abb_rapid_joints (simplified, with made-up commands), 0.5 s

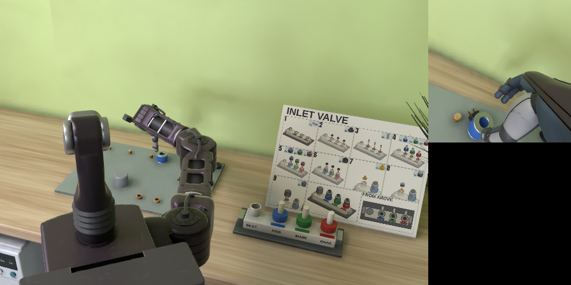R joints 88 29 -91 50 46 -69 86, 712 -301 76, 21 -3 -98, 59 -79 15, 48, tips 12 9 104, 20 69 105, 5 70 105, -9 34 56, -18 33 50. Torso joints 660. Base. Camera -581 62 877, 79 -33 -51, -36 -93 5
MoveAbsJ [87.6,29.4,-91.3,49.8,45.8,-69.4,85.7], v10, fine, tool0;
g_MoveTo 47.6;
Set_thumb [12.3,9.4,104.3];
Set_index [20.0,69.2,105.4];
Set_middle [5.0,69.9,104.9];
Set_ring [-8.7,33.7,55.6];
Set_little [-17.6,32.9,50.1];
Set_torso [660.0];
Set_base [0.0,0.0,0.0];

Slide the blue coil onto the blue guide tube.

MoveAbsJ [85.9,27.4,-92.4,47.0,43.8,-69.0,90.7], v40, fine, tool0;
g_MoveTo 47.7;
Set_thumb [12.4,9.3,104.3];
Set_index [20.0,68.5,105.4];
Set_middle [5.0,69.1,104.9];
Set_ring [-8.8,33.8,55.6];
Set_little [-18.0,32.9,50.2];
